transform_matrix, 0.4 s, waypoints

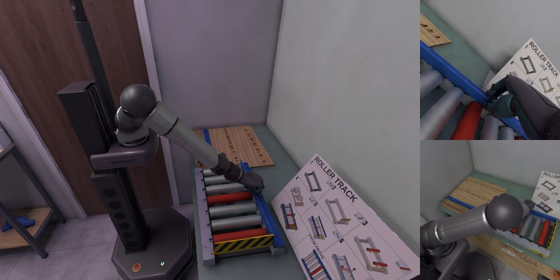R 570 -268 87, 20 -7 -98, 98 6 19, 0, tips 16 41 124, 24 55 125, 6 54 126, -10 43 56, -22 42 51. Base. Camera 325 -833 745, 9 83 -55, 99 -13 -3
matrix: -0.042 0.980 0.196 0.570 0.996 0.057 -0.069 -0.268 -0.079 0.193 -0.978 0.087; gripper: 0.000; thumb: 0.016 0.041 0.124; index: 0.024 0.055 0.125; middle: 0.006 0.054 0.126; ring: -0.010 0.043 0.056; little: -0.022 0.042 0.051
base: 0.000 0.000 0.000

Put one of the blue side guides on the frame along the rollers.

matrix: -0.035 0.989 0.143 0.570 0.998 0.043 -0.054 -0.268 -0.059 0.141 -0.988 0.082; thumb: 0.016 0.062 0.115; index: 0.022 0.046 0.122; middle: 0.005 0.042 0.120; little: -0.021 0.041 0.051
